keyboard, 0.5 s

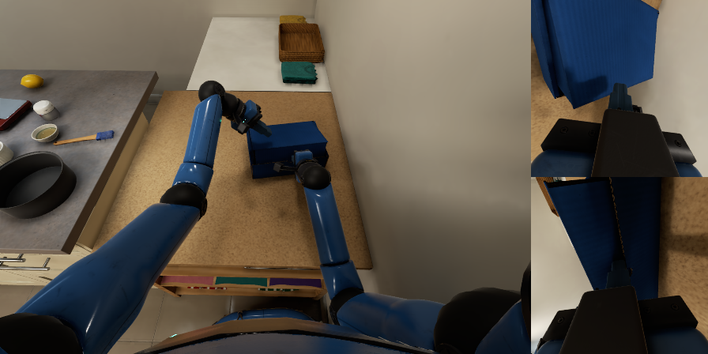R 110 644 543, -11 58 81, 8 82 -57, 0. L 6 559 589, 69 71 9, 71 -70 10, 0. Base. Head -3 54. Camera 752, 0 81 58, 100 0 0

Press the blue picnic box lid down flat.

L> d45 f9 w4 j3
